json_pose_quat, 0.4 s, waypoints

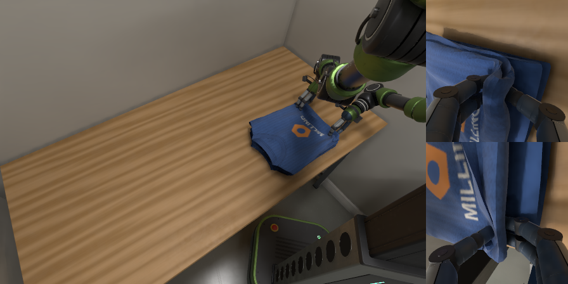R 422 43 902, -37 38 -85, 59 -62 -52, 5, tips 0 -11 142, 12 11 144, -12 11 144. L 558 180 902, -39 38 -84, 59 -60 -55, 3, tips 0 11 142, 12 -10 145, -12 -9 145. Base. Camera -332 463 1769, 56 9 -82, 20 -98 3
{"right": {"position": [0.422, 0.043, 0.902], "rotation": [0.252, -0.893, -0.357, 0.104], "gripper": 0.005, "thumb": [0.000, -0.011, 0.142], "index": [0.012, 0.011, 0.144], "middle": [-0.012, 0.011, 0.144]}, "left": {"position": [0.558, 0.180, 0.902], "rotation": [0.261, -0.886, -0.367, 0.114], "gripper": 0.003, "thumb": [0.000, 0.011, 0.142], "index": [0.012, -0.010, 0.145], "middle": [-0.012, -0.009, 0.145]}, "base": [0.000, 0.000, 0.000]}

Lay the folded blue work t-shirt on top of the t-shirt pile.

{"right": {"position": [0.427, 0.041, 0.899], "rotation": [0.242, -0.896, -0.359, 0.099], "gripper": 0.000, "thumb": [0.000, 0.012, 0.129], "index": [0.012, -0.007, 0.136], "middle": [-0.012, -0.006, 0.136]}, "left": {"position": [0.561, 0.176, 0.899], "rotation": [0.255, -0.888, -0.367, 0.111], "gripper": 0.000, "thumb": [0.000, -0.012, 0.130], "index": [0.012, 0.010, 0.135], "middle": [-0.012, 0.010, 0.135]}}
